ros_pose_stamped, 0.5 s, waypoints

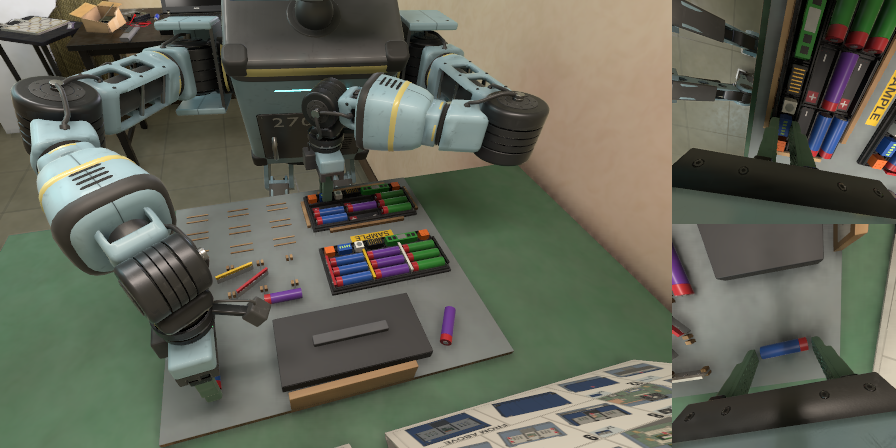R 637 -203 35, 0 0 -100, 98 17 0, 75. L 275 7 36, 0 0 -100, 99 12 0, 15. Base. Camera 879 -70 546, -70 12 -71, 14 99 3
right_pose: {position: {x: 0.6370, y: -0.2034, z: 0.0347}, orientation: {x: 0.642, y: 0.766, z: 0.001, w: 0.000}}
right_gripper: {position: 0.0747}
left_pose: {position: {x: 0.2754, y: 0.0071, z: 0.0357}, orientation: {x: -0.664, y: -0.748, z: -0.002, w: 0.000}}
left_gripper: {position: 0.0153}
base: {forward: 0.0000, left: 0.0000, turn_left: 0.000}

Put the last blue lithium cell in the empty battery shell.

right_pose: {position: {x: 0.6371, y: -0.2035, z: 0.0347}, orientation: {x: 0.642, y: 0.766, z: 0.001, w: 0.000}}
right_gripper: {position: 0.0627}
left_pose: {position: {x: 0.2755, y: 0.0071, z: 0.0354}, orientation: {x: -0.662, y: -0.750, z: -0.002, w: 0.000}}
left_gripper: {position: 0.0193}
base: {forward: -0.0001, left: -0.0002, turn_left: 0.000}
